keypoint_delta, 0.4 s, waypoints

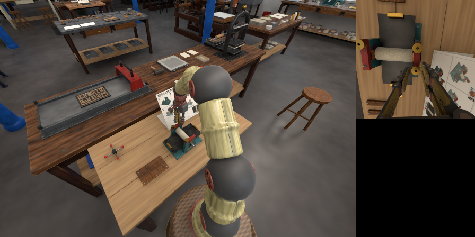R 15 743 633, 0 100 0, -71 0 71, 33. Base. Head -29 48. Camera 898, 0 75 66, 100 0 0

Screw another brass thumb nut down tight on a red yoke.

R500500500514500543483500458 B500500500
